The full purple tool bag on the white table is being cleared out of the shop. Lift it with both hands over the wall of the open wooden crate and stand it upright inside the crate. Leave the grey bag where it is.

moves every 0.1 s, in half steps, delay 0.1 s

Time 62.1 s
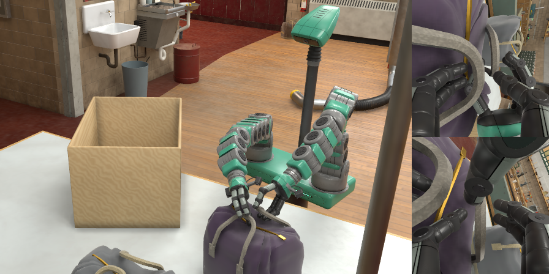C524 R538715579514534407460416463036t500473646i512526647m488526647e545700704 L550715588432550446455414478036t500527646i512474646m488473647e629656676

hold
Rt500501500 Lt500499500
Rt500505500i500495500m500495500 Lt500495500i500505500m500505500
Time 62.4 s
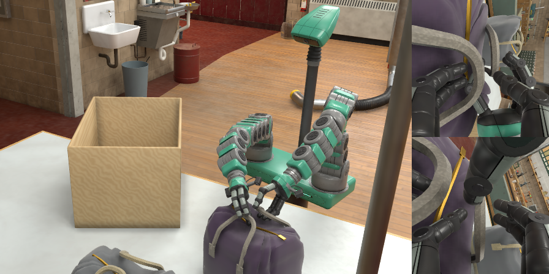C524 R537715579514534407460416463036t500473646i512526647m488526647e545700704 L550715588432550446455414478036t500527646i512474646m488473647e629656676

hold
Rt500505500i500495500m500495500 Lt500495500m500505500
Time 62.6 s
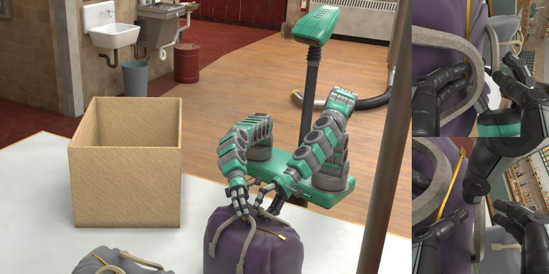C524 R537715579514534407460416463032t500475646i512524647m488524647e545700704 L550715588432550446455414478032t500525646i512476646m488475647e629656676

Rt500505500i500495500m500495500 Lt500495500i500505500m500505500
Rt500505500i500495500m500495500 Lt500495500i500504500m500505500
